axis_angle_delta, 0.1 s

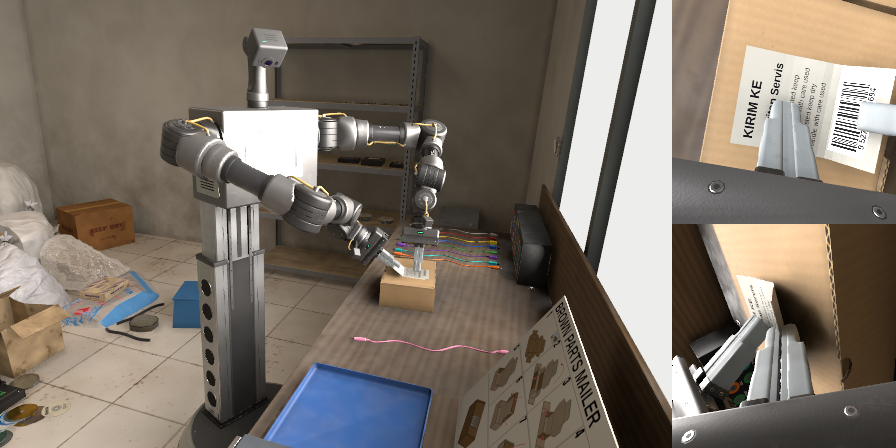R 429 227 96, 67 47 -57, -49 -30 -82, 0. L 477 273 90, 22 -37 -91, -86 -50 0, 0. Base. Camera 1167 -852 611, -65 70 -29, 73 68 3

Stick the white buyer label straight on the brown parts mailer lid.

right position: -0.1 0.0 0.3; rotation: 0.84 0.54 0.00 0.7; gripper: 1.3
left position: 0.0 0.0 -0.5; rotation: 0.56 0.78 0.28 0.2; gripper: 0.0
base: 0.0 0.0 0.0
